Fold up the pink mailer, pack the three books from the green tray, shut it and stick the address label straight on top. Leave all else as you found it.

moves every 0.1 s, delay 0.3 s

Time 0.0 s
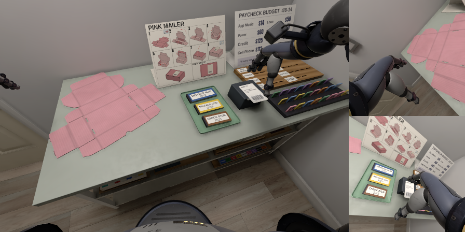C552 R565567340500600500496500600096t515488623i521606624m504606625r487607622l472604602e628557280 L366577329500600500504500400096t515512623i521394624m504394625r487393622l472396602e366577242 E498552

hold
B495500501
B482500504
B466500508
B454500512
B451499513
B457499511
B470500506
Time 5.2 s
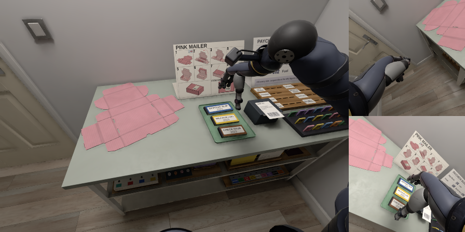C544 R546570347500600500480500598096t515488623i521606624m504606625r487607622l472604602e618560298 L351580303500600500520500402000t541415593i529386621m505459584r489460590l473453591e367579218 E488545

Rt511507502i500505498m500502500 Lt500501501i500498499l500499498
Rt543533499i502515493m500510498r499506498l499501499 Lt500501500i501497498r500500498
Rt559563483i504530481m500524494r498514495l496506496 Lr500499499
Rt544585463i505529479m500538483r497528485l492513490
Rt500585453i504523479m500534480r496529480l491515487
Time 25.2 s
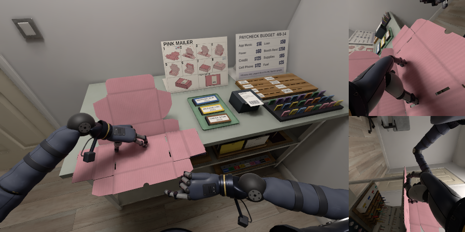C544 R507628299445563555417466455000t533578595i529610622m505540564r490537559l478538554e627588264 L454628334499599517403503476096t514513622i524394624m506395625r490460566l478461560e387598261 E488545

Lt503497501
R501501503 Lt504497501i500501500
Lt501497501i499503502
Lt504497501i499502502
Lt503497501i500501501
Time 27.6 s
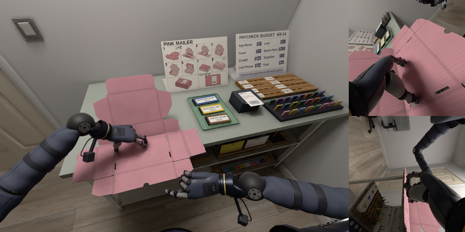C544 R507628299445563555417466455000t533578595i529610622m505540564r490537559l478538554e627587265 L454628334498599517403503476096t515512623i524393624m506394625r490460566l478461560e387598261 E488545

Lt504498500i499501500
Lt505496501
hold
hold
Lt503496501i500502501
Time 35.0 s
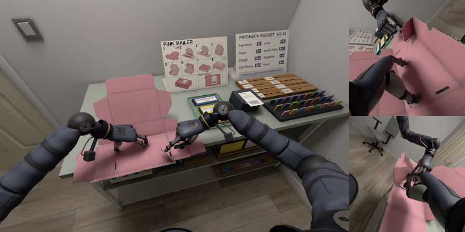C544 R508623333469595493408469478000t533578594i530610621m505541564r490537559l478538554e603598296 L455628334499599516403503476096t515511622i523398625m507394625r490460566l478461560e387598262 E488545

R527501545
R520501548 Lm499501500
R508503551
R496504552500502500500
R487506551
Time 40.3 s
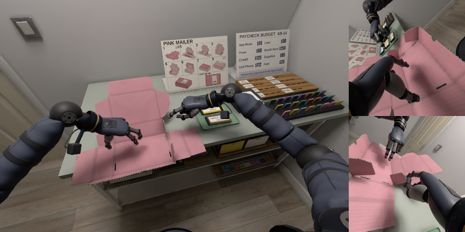C545 R510611359466594505407466514000t533578594i529610621m505541564r490537559l478538554e602591301 L451615330498599512404501473093t518509623i525408628m506394625r490460566l478461560e383591261 E488545

R464486468501491486500 L467504457499491492500
R466486470500491487500 L469504457499491492500
R470488474500492488500 L474504463500493494500
R475490479500493490500 L479503470500495495500
R479493481500494492500 L483503475499496496500e496411470
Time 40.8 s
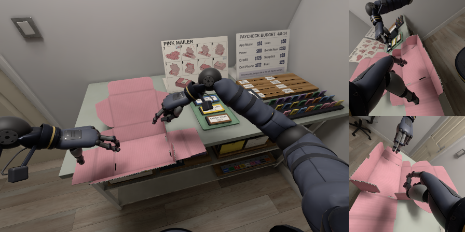C544 R494601346489599502401489496000t533578594i529610621m505541564r490537559l478538554e588585314 L436606310509599512410513458096t515513623i524395624m507394625r490460566l478461560e368582232 E488545

R485495486500496494500 L482504475499495496500e506413479
R493497494500498497500e491492505 L478508471500492495500e513434475
L475511468501490495500e515460468
L477515467503490495500
L479521467503490495500
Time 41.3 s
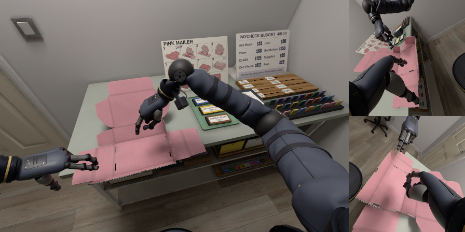C544 R482597335506600501402506484000t533578594i529610621m505541564r490537559l478538554e572578322 L425608293517598513417522449096t515512623i524395624m507394625r490460566l478461560e364541209 E488545

L485520474502492497500
L493511487500496499500
hold
hold
L501500500500500500500
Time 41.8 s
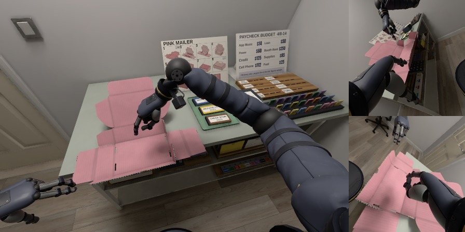C544 R481596335507600501402507483000t533578594i529610621m505541564r490537559l478538554e572577323 L414615279522595521429531437096t515512623i524395624m507394625r490460566l478461560e371531192 E488545

hold
R500500499 L500500499
hold
hold
hold
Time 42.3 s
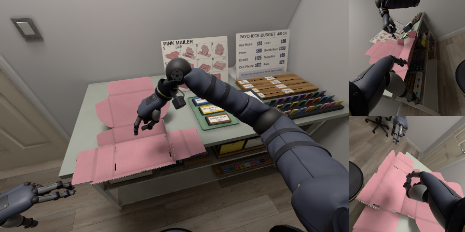C544 R481596335507600501402507483000t533578594i529610621m505541564r490537559l478538554e572577323 L413616277522595521430531435096t515512623i524395624m507394625r490460566l478461560e371531192 E488545

R500499499
R500499498
hold
hold
hold
Rt500497503m500499501
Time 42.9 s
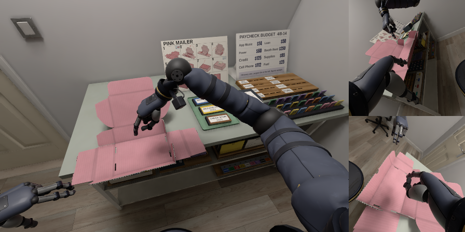C544 R481596334507600501402507483000t533578594i529610621m505541564r490537559l478538554e572577323 L413616277522595521430531435096t515512623i524395624m507394625r490460566l478461560e371530192 E488545

Rt498483518i498499501m500497514r500501501
Rt493456530i496497502m500513544r500501503l501500501
Rt488431528i496495503m500547558l501500502
Rt487435514i497497502m501559544r500502505l501501504
Rt488450499m501548517
Rt493474495m501527501r500501503
Rm500514499
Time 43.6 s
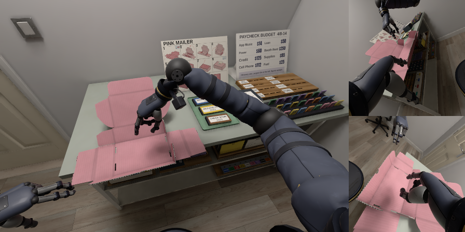C544 R481596334507600501402507483009t529551618i526609623m505542595r490538561l478537555e572577323 L413616277522595521430531435096t515512623i524395624m507394625r490460566l478461560e371531192 E488545

Rm500507500r500501502l500501501
Rr500501501 Li500499500
Lt517492502i501493497m500497500r500500501
Lt548461497i502480490m499484497r499500517l500501506
Lt559431480i502470481m499468489r496474548l496492530
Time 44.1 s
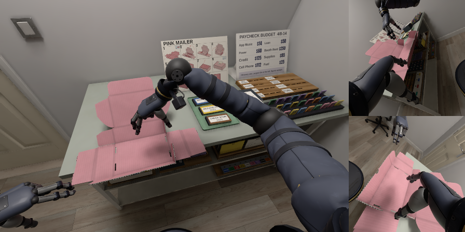C544 R481596334507600501402507483096t516489623i524606624m506606625r490540565l478539559e572577323 L413616277522595521430531435096t515512623i524395624m507394625r490460566l478461560e371531192 E488545

Lt538412460i503467474m498468485r493422546l487458543
Lt496419454i501480482m498472481r493402515l480423521
Lt478449469i501491490m499485488r496424484l484430498
Lt485480489i500500499m500493494r500475487l494466490
Lt493497501i501505505m500508507r501496497l499491493
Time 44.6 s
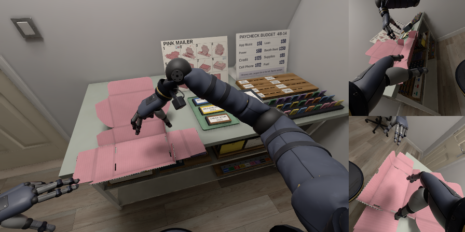C544 R481596334507600501402507483096t515488623i524606624m506606625r490540566l478539560e572577323 L413616277522595521430531435078t572464614i525372612m506369619r488450603l480458580e371531192 E488545

Lt495507510i501512512m500551522r502528516l501507504
Lt487514515i502524519m500598500r505578508l508542511
Lt479518514i502521515m501595457r506596467l517574489
Lt479515509i502512507m502556443r505567441l517566460
Lt486507503i500510504r502522449l515531453
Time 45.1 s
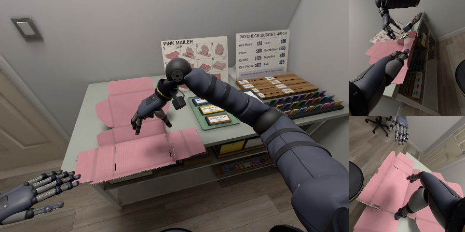C544 R481596334507600501402507483096t515488623i524606624m506606625r490540566l478539560e572577323 L413616277522595521430531435022t558401580i527363604m504365617r484368609l459386593e371531192 E488545

Lt494503500m500501488l505504475
Lt499503501m500500493l500500493
Rt500503501i500496501m500496500 Li500502501m500499495r500500498l500500497
R497505500t500511501i500488501m500488500 L502503502500501500500t500502500l500500498
R495510500i500488501 L504506504500502500500t500501499r500499499l500500498e496511505
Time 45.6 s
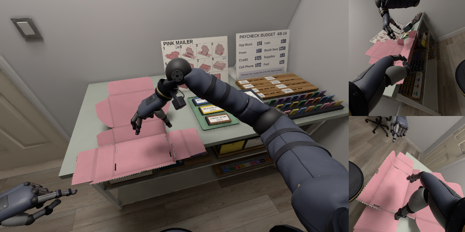C544 R481596334507600501402507483096t515488623i524606624m506606625r490540566l478539560e572577323 L413616277522595521430531435000t533420595i529388620m506460569r490463561l478463558e371531192 E488545

R493512500500499500500t500512500i500488500m500489500 L505507505500503500500e495513505
R493512500t499511500i500488500m500488500 L505506505500503500500l500500499e495512506
R493512499t499513500i500488500m500488500 L505506505500503500500e495511508
R494512499t500505500i500499500m500499500 L504506505500503500500e495511507
R495512500t501516499i499495500m500495499r500500498l501500498 L504506504e496509505
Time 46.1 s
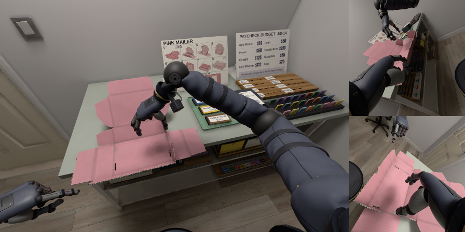C544 R480599334507600501402507483081t516499624i524594625m506595625r490540566l478539560e570578323 L414618278523595521429531437000t533422594i529390621m506459564r490463559l478463556e370533193 E488545

R496513500t501500500i500499500m500499500r500500501l501500500 L505505504500502500500e497510506
R497514500t501512499i500492499m500491499r500500499l501500499 L506505504e497509506
R498513500500499500500t499497500i500499500m500497500r500500501l500500501 L505503503e498506505
R498513500 L505503503e498504505
R498514499i500502500 L505503503501499500500e498502503
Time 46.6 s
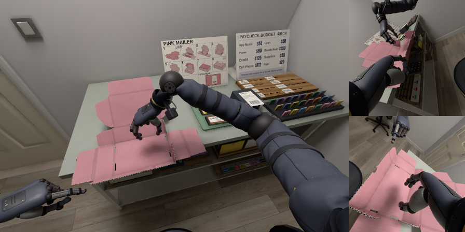C544 R476606334507600501402507482050t516517624i523581626m506583625r490540565l479539559e569582322 L417621280524595519426531441000t533422594i529390621m506459564r490462559l478463555e367539196 E488545

R498514500t500497500 L505503503
R498513500 L506503503500500499500
R499514500 L506504503500500499500
R500514500 L505503503
R501514500 L505503502
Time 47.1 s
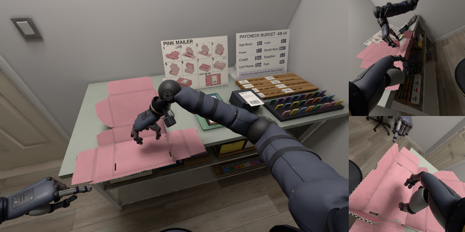C544 R475614334507600501402507482051t515514624i523580625m506580625r490540566l479539559e568585321 L419623282524595520426531441000t533422594i529390621m506459564r490462559l478463555e366542199 E488545

R501513500 L505503502500499500500
R500513500 L505503503
R500514500 L505503503
R500515500 L506503503
R500516500 L504502505501499499500
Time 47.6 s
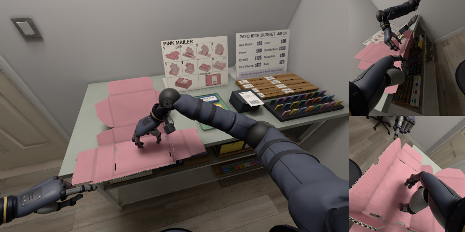C544 R475621334507600501402507482052t515513624i523580625m506580625r490540566l479539559e569589319 L422625284525595520427532440000t533422594i529390621m506459564r490462559l478463555e365544201 E488545

R500516500 L498497512
R501521500m500502501 L491493520501500499500
R502521500 L490493526501502499500
Ri500504502m501505502 L492495529500503499500
R504520501i501506502m501507502 L496497530499505500500i499500500
